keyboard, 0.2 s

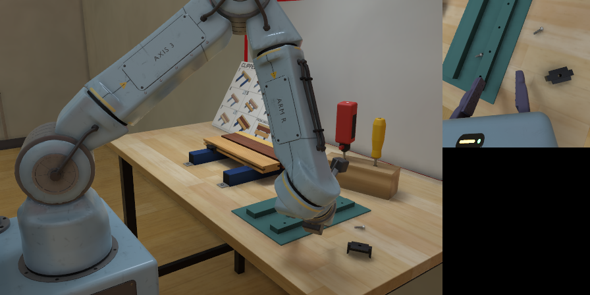R 200 376 700, 34 67 66, 88 2 -48, 57. Base. Camera 431, 0 31 95, 100 0 0

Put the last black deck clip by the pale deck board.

> d32 f2 s32 i2 q2 l1
